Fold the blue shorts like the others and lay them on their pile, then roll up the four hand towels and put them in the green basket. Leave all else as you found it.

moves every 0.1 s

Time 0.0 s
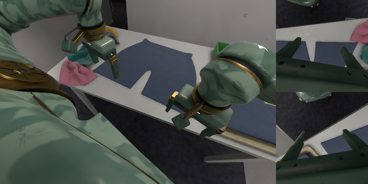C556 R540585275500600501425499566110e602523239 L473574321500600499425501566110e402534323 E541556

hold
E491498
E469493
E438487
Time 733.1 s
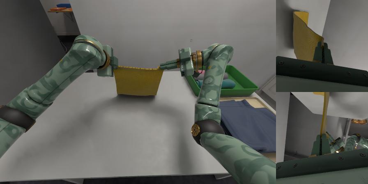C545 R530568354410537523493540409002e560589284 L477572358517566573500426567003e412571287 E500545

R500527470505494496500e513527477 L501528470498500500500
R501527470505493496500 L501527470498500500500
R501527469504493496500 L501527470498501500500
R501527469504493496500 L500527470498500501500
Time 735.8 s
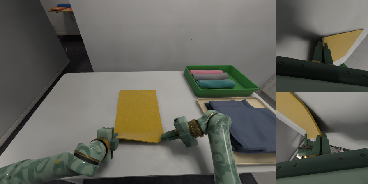C545 R530622296420560500550565443002e573617229 L478626299517578561500439579003e399598252 E500545

R500499499500500500518 L499500499500500500517
R501499498500500500535 L499500498500500500534
R505498497 L496498497
R510497497499501500500 L492497496500501500535
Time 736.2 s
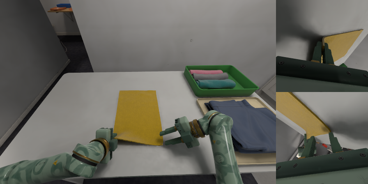C545 R532621295420560500550565443037e574617229 L477626299517578561500438579021e398598251 E500545

R513496497498502500500 L489497495499502499500
R514495498497502499500 L488497496499502497503
R514494499496502499500 L487497498498502497500
R513494499496503499500 L487497498498502497500
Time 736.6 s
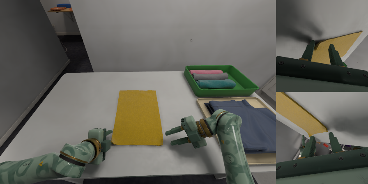C545 R538619295421561500548562438037e581616228 L471625297522578558500440580039e390592249 E500545

R510495500 L489497499499502498500
R507497500499501500500 L491498500
R503498500499501500500 L495499500499500499500
hold
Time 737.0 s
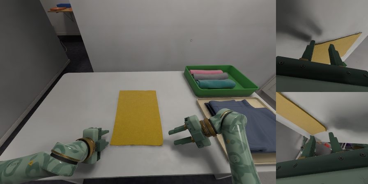C545 R540618295421562500547560436037e585615228 L468624297524578557500441581039e385587247 E500545

hold
hold
R501498500497502500503 L500499500499501499500
R502496500493505500500 L499497500498502498503
R503495499490508499500e508497502 L498496500497502497500
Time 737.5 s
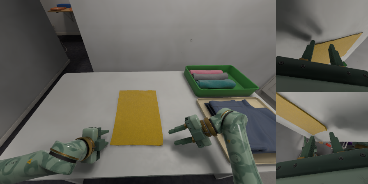C545 R540617295421562500545557431040e587614229 L468624297526579556500442582040e384586248 E500545

R504494499487511499500e510497502 L498495499496503496500
R504492500486512499500e513495502 L498495499496503495500
R504493500485512499500e515494503 L498494499495503495500
R503493500485512499500e514494503 L498494498495503495500
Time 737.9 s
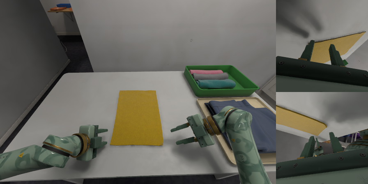C545 R542615295422563500532540414040e592612229 L467622297533580549500448585042e380580247 E500545

R503494500485512499503e513494503 L499494498495503495500
R502495500485511499500 L499494499496503495503
R502496499486511499500 L499495499495503494500
R501497500487511499500 L498495499493499494500
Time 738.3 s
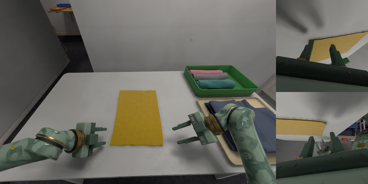C545 R543613295423564500517520403043e598610231 L467620296541581542500454589045e376575247 E500545

R500498500487510500500 L498495499491495494500
R500498500488510500500 L498496499489491494500
R501498500489509500500 L498497499487489494500
R500498500490509500500e503498501 L498496500487488495500
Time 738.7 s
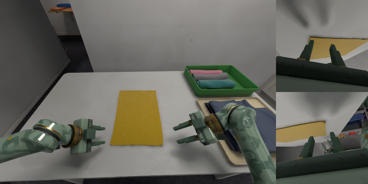C545 R543612295423564499502501400043e601608231 L466618296544583534485470594045e375572247 E500545

R500498500489509500500 L498495499487488494500
R500498500489509501500 L499496499487488494500
R500498500489508501500 L498496499487488494500
R500499500489508500500 L498496499487488494500
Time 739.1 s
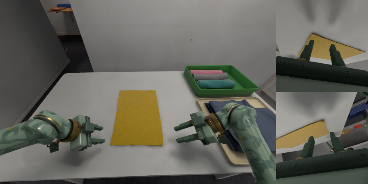C545 R543611295422563499489485402043e603606231 L465616296546585525466490594045e375570249 E500545

R500499500490509500500 L499496499487488494500
R500499499490509500500e502499499 L499496499486488495500
R500498499489509500500 L499496499486488495500
R500498500489509500500 L499496500487488494500
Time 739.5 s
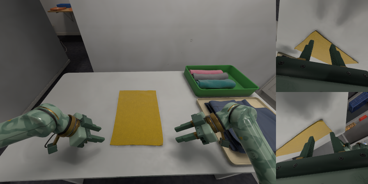C545 R543611295422563499476470408043e605605231 L465614295549586516450512586045e375569250 E500545

R500499500489509501500 L499496500487488494500
R500499500489508501500 L499496499487488494500
R499499500489508500500 L500496499487488494500
R500499500490509500500 L500497499487488494500
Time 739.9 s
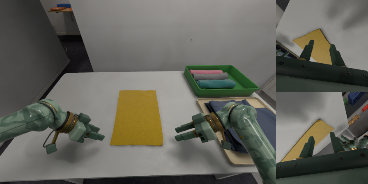C545 R543610295422562499465455418043e608603232 L464613295554584509438533571045e374567250 E500545

R500499500490509500500e501499498 L500497500487488494500
R500499500489509500500 L500497500487488494500
R499499500489509500500 L500497499487488494500
R500500500489509500500 L501498499487488494500
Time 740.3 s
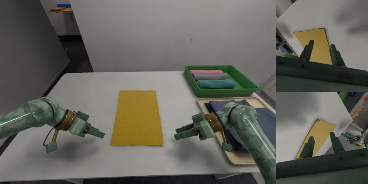C545 R543610295421562500455442432043e609603232 L464612295560580503430551550045e374566249 E500545

R500500500490508501500 L501498499488488495500
R500499500494505501500 L500499500492493497500
hold
hold
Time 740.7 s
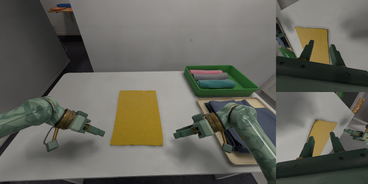C545 R543610295421561500450436441043e610602231 L464612296564577500428559536045e373566249 E500545

R500500500 L501500499
hold
R500500500499501500500 L500500499499499500500
R500500500494505500500 L500499500495495498500
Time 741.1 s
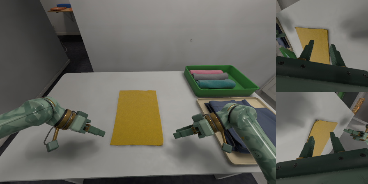C545 R543610296421561500450436442043e610602232 L465612295564577500428560535045e373566249 E500545

R499499500488508500500 L501499500491491497500
R499499500485510501500e503497502 L501500500489489496500
R500500500485511501500 L501500500489489496500
R499500500485511501500 L501499500489489496500
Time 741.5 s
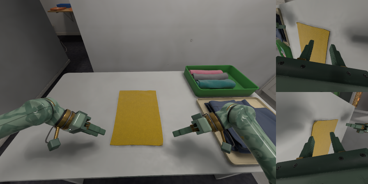C545 R542610296420560499444425463043e612600232 L465612296568574499427567515045e373566248 E500545

R499500501485511501500 L501500500488489497500
R499500501485511501500 L501500501488489497500
R499500501485511501500 L502500501489489496500
R499500501484511502500e502499500 L502501500489489496500
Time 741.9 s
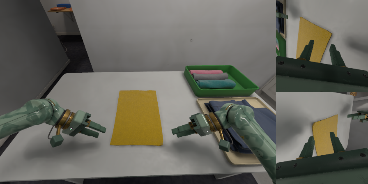C545 R542611296419559499442419491043e614598233 L465612296572570497430571491045e373566248 E500545

R498500501484511502500 L501501500489489496500
R498500501485511501500 L501500501488489496500
R499500500485511500500 L502500501488489496500
R499501500485511501500 L502501501489489497500
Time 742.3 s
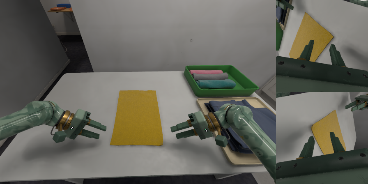C545 R541611297418557499444419520043e616597233 L466612296576565497438571467045e373566247 E500545

R498501501485511501500 L502501501489489497500
R498501501485511501500e501500499 L501501501489489496500
R498500501485511501500 L501500501488489496500
R498501500485511501500 L502500501487489497500
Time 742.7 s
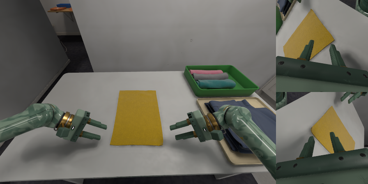C545 R540611297416555500451426546043e617596233 L467612297579561499449566445045e373567246 E500545

R498501500484510501500 L502500501487490497500
R498501500484510502500 L502501500486491497500
R498500501484510502500 L502502500486491497500
R498501500484509501500e501499502 L502501501486491497500
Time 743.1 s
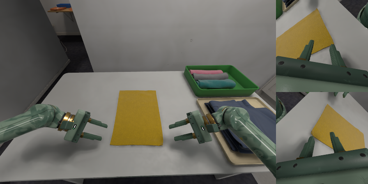C545 R539612297415553499462439569043e618595233 L468613297582557498460554426045e373567247 E500545

R497501500484509501500 L503501501486491497500
R497501500484510501500 L503501501486490497500
R497501501484510501500 L503501500485490497500
R497501501484509501500 L503502500485491498500
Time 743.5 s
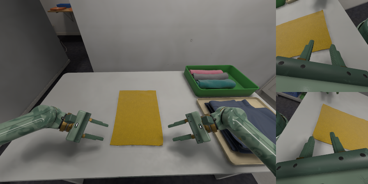C545 R538612298414551499474458587043e619594234 L469614298584554498474538411045e374568247 E500545

R497502500484509502500 L503502501486491498500
R498502501484510501500 L503502501486491497500
R497502500484510501500e499500500 L503502500486490497500
R497502501484510501500 L503502500486490497500
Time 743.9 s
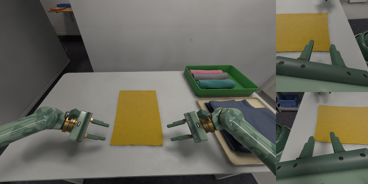C545 R537613298413549499488480597043e619593235 L470615298587550499488518402045e374569248 E500545

R497502501485509501500 L504502500486491497500
R498502501488507501500 L503501500489493498500
R498501500492505501500 L502500501492495499500
R499500500496503500500
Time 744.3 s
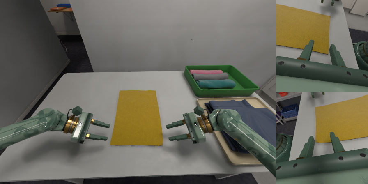C545 R536614299412547500499498600043e620593235 L471615299588547500499501400045e375569248 E500545

hold
hold
hold
R495501498500500501500 L504502499500500499500
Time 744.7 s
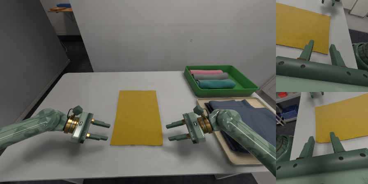C545 R536614299412547500500499600043e620593236 L472616299588547500500500400045e375569248 E500545

R489504497 L508505499500500499497
R484509497500501501500 L511509499500500499500
R482512497500501502500 L513513499500500499500
R484516497 L513517499500500499500
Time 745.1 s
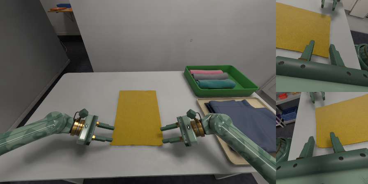C545 R529619298411545500500500600043e616596235 L477620298589546499499500400042e377574250 E500545

R488518499e486513497 L510518500500500499500
R493516499e488511497 L506516500
R496512499 L504512499
R498506500 L502506499
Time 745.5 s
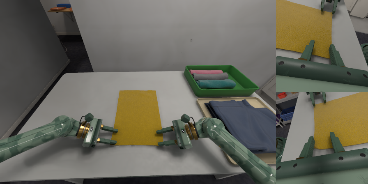C545 R526625298411545500500500600043e611601234 L479626298589545499499500400042e380578251 E500545

R500502500
L500500500
hold
hold
R500502500 L500502500
